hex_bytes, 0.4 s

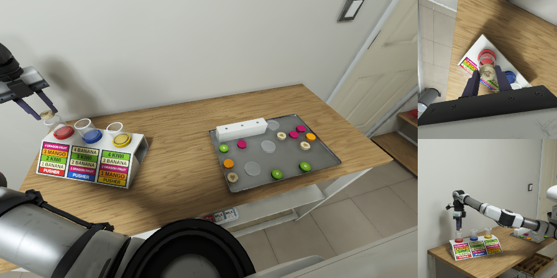R -509 329 399, 0 100 1, 67 -1 74, 35. Base. Head -15 49. Camera 505, 0 75 66, 100 0 0

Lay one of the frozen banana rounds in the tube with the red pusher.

80B7F6815800800800B4F800800800800800
